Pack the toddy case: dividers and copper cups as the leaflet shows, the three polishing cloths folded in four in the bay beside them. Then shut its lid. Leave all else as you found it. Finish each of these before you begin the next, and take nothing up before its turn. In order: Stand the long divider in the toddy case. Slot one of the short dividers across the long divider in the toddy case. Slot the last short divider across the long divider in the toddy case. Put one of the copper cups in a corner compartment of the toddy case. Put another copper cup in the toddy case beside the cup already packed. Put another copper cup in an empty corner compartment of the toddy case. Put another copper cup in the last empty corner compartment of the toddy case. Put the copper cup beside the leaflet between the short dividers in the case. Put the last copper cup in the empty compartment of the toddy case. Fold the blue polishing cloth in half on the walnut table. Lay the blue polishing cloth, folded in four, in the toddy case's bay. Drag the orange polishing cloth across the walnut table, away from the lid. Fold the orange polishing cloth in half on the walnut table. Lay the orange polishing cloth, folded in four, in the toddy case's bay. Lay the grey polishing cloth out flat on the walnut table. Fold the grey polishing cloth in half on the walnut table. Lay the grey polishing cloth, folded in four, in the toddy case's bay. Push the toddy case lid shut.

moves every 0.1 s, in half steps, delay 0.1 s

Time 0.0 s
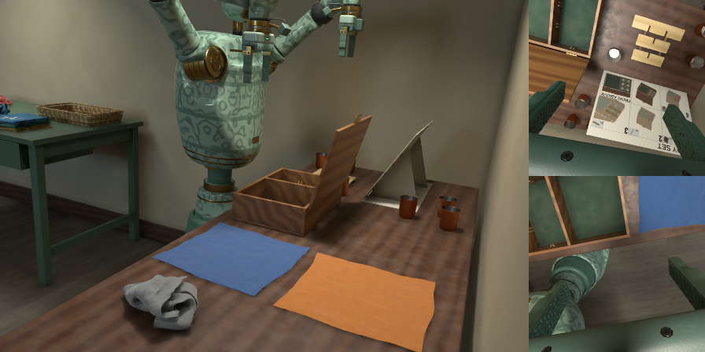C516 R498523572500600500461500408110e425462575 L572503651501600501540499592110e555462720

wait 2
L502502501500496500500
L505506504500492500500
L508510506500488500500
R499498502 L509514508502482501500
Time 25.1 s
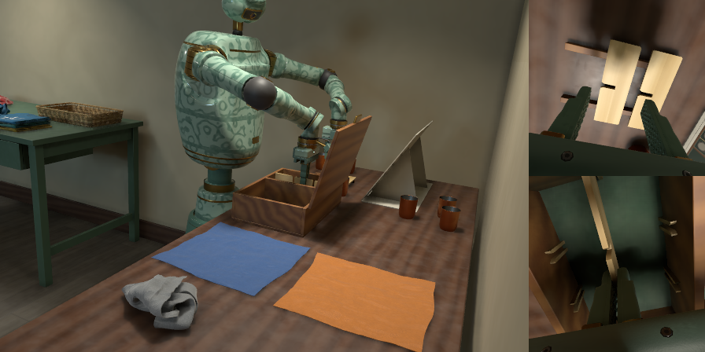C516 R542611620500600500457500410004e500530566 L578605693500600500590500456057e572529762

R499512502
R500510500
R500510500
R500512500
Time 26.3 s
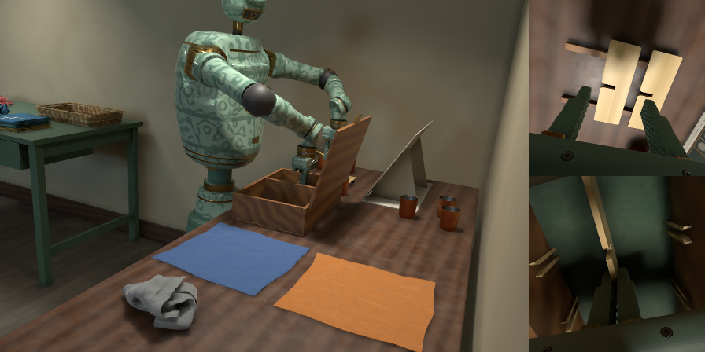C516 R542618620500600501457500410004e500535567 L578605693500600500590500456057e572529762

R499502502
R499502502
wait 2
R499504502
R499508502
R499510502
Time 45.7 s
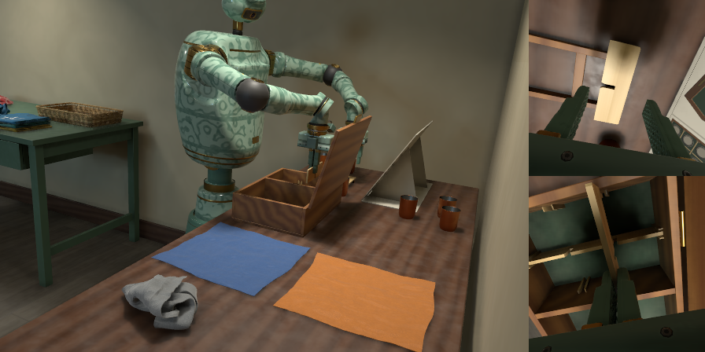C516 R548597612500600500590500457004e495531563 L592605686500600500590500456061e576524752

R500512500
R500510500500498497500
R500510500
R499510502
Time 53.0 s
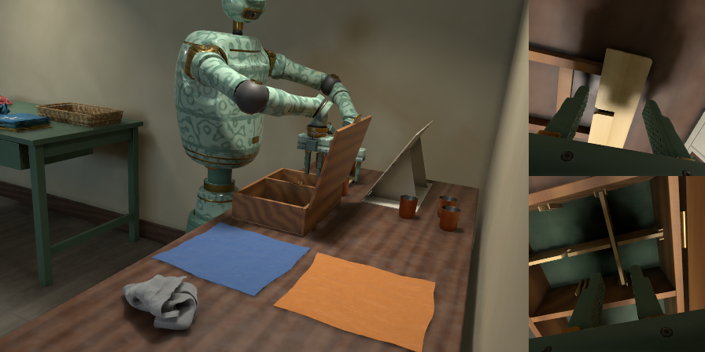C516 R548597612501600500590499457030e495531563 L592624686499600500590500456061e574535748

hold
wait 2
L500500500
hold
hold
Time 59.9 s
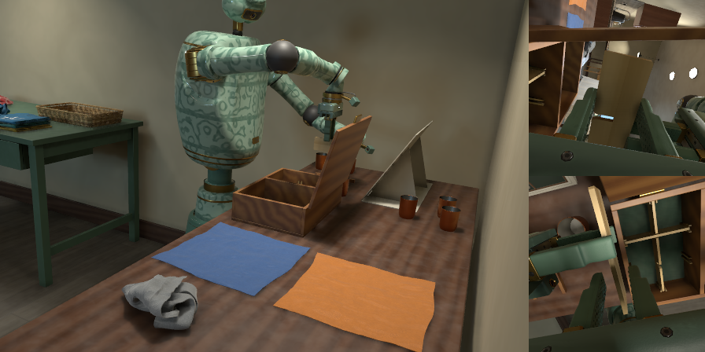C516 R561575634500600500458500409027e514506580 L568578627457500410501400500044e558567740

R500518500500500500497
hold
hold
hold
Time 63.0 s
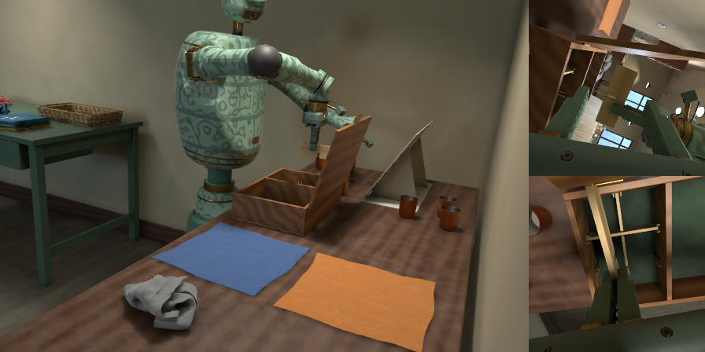C516 R547581621500600500468500405004e501509566 L577581646473521406511404476058e560558763

R488504498500474500500 L514508533529480509500
R490506499500474500500 L512508532528480511500
R490506499500474500500 L514508533528478511497
R490504499500474500500 L514510533528478511500
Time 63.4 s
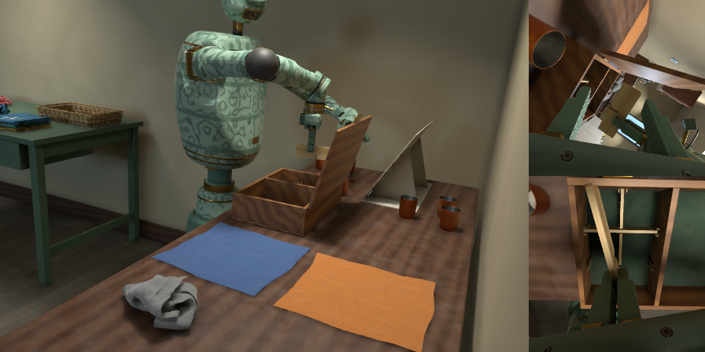C516 R545582620500600500486500401004e500511564 L580583653485538409522411460055e563546770

R490504499500474500500 L513508534528480511500
R489506501500474500500 L513508534528480511500
R489506501500474500500 L514508536529478512497
R490504499500474500500 L514508536529478512500
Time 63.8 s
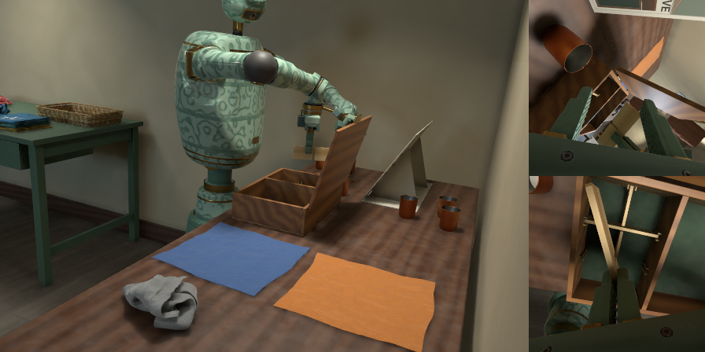C516 R543583620500600500505500400004e499513564 L583585660495555416535422447052e566535774

R490504499500474500500 L511508536528480511500
R490506499500476500500 L511508536529480509500e507464501
R490506499500476500500 L513508537529478509497e507466498
R488504498500474500500 L513508537528478511500
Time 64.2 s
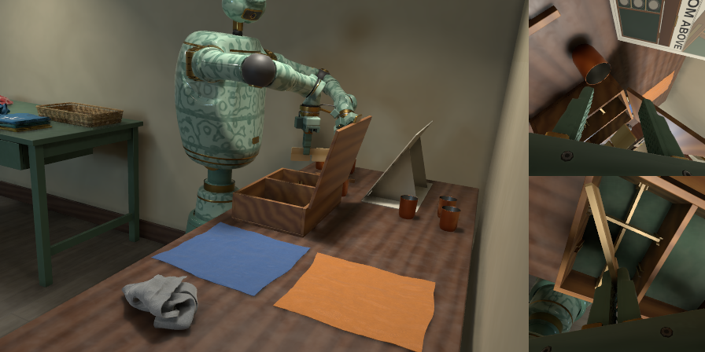C516 R541584620500600500523500403004e498515563 L586587668502570429548437439049e567527774

R488504498500474500500 L510508537528478511500
R490504499500474500500 L510506537528478511500
R492506501500474500500 L511506536528478511497
R489506501500474500500 L510506537529480512500
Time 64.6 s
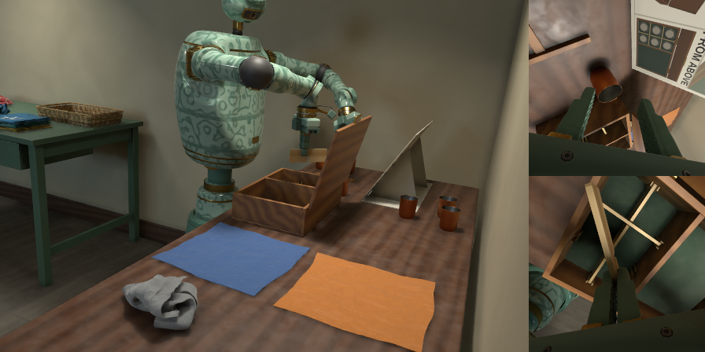C516 R539585620500600500541500409004e496516562 L589588676507583445562453437046e568523774

R489504501500474500500 L510506537531480510500
R490504499500474500500 L509504539529480509500
R490506499500474500500 L507506538528480511497
R490506499500474500500 L509504539528480511500
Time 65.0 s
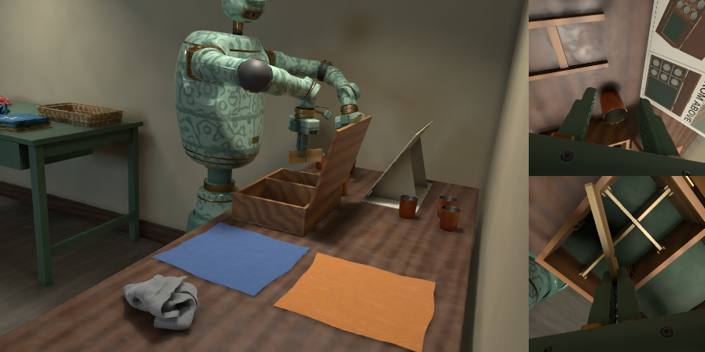C516 R537586620500600500557500418004e495518561 L591590684507593465574471439043e570520771

R490504499500474500500 L509504539528480511500
R490504499500476500500 L507504538528480511500
R490504499500476500500 L507504538528478511497
R490506499500474500500 L511506543526480509500
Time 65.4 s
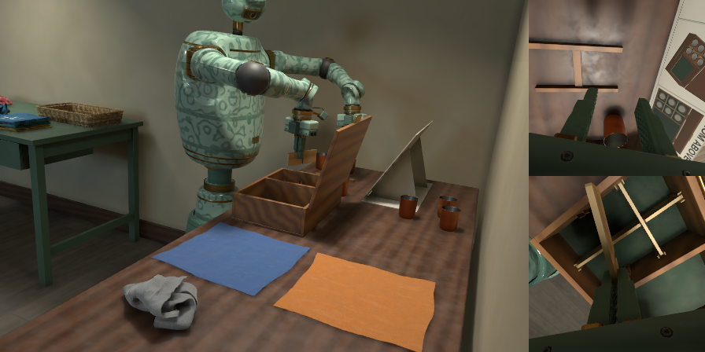C516 R535588620500600500571500430004e494520560 L593591692504599485584488447040e572517767

R490506499500474500500 L515506550523484507495
R489504501500474500500 L522510563515490504500e494488513
R489504501500474500500 L529514577509494502496
R489506501500476500500e493516496 L534516587
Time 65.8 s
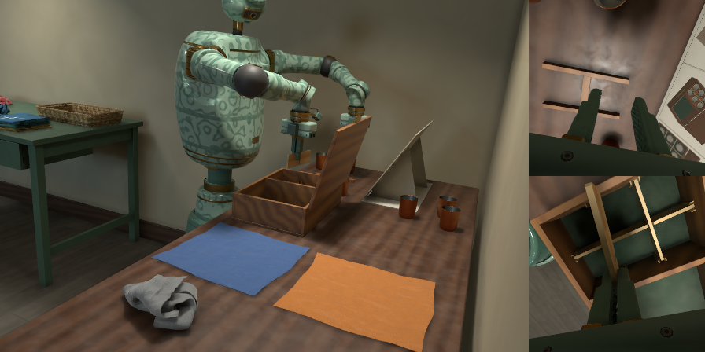C516 R533589620500600500583500445004e493521560 L598593703501600498589499455031e571514769

R490512499500478500500 L535518588502500501496
R493522499500484500500 L533516578
R497532500500492500500 L528514569
R498532499 L520510551
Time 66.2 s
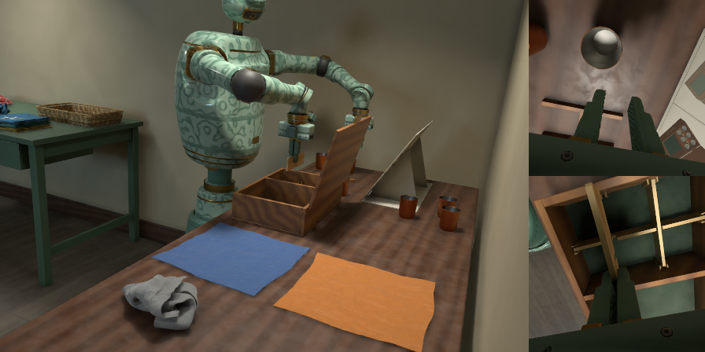C516 R532592620500600500590500457004e492526559 L605596720500600500590500456027e566516778

R498524499 L513506534
R498512499 L507502516
hold
hold
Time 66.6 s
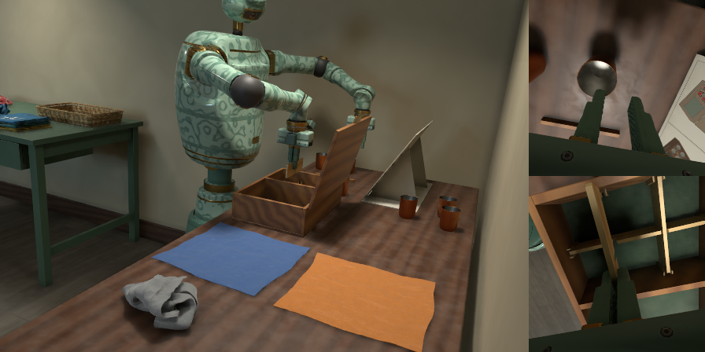C516 R532597620500600500590500457004e491528560 L607598726500600500590500456027e565517779

hold
R502500501
R502504501500498500500
R500508503
R500510503
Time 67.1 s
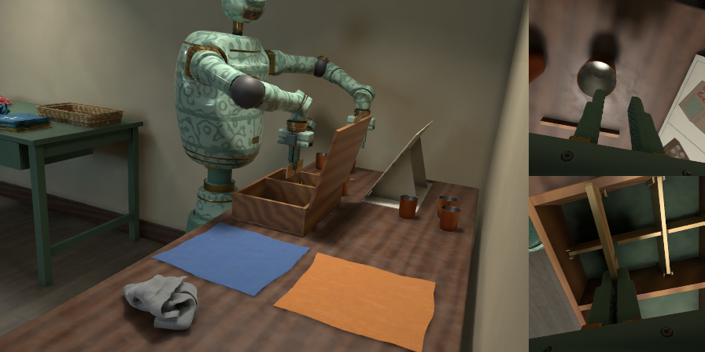C516 R532597620500600500591500457004e492529560 L607598726500600500590500456027e565516779

R500510500
R500512500
R498512499499500502500
R500498500499500502500
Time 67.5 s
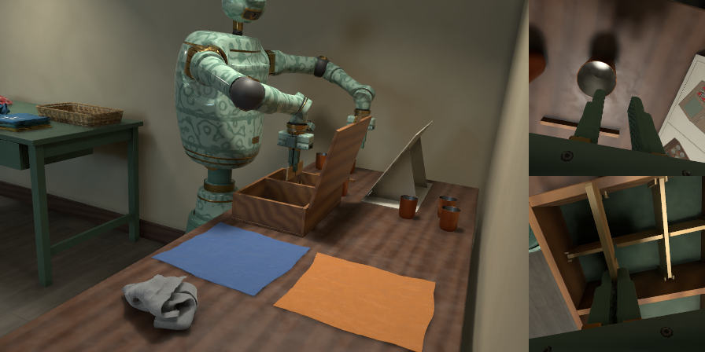C516 R532599620501600501591500458004e491530560 L607598726500600500590500456027e565516779

hold
hold
R497500500
hold
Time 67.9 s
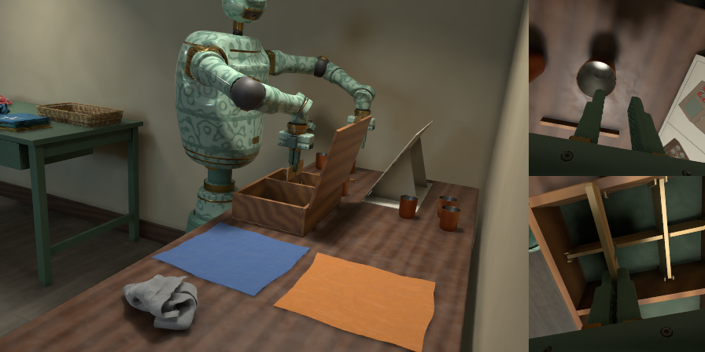C516 R532599620500600501591500458004e492530560 L607598726500600500590500456027e565517779

hold
hold
R497496497496500502500
R497494495
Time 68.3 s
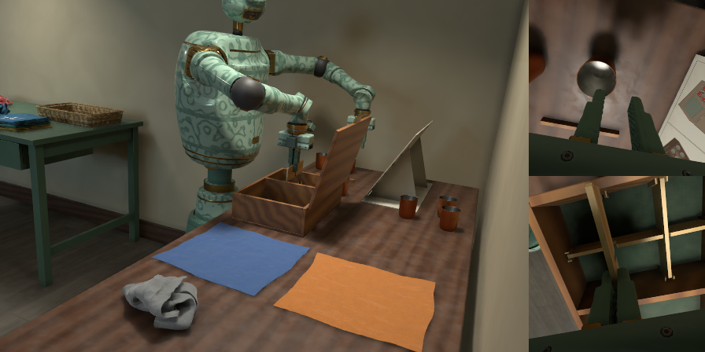C516 R532599620500600500591500458004e492529560 L607598726500600500590500456027e565516779

R497494497496500502500
hold
R500502500
R500508500
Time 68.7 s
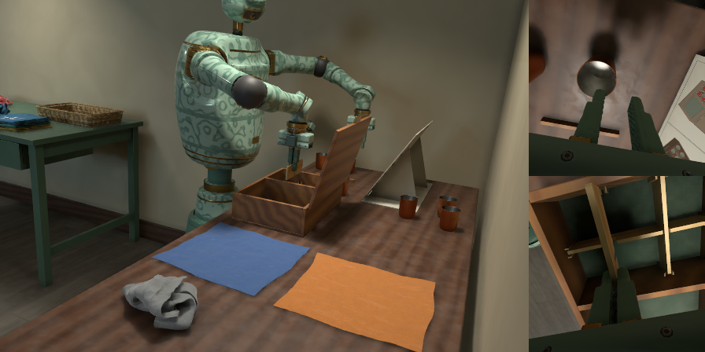C516 R532598619499600498591500458004e493529561 L607598726500600500590500456027e565516779

R500512500
R500512500
R500512500
R497510500
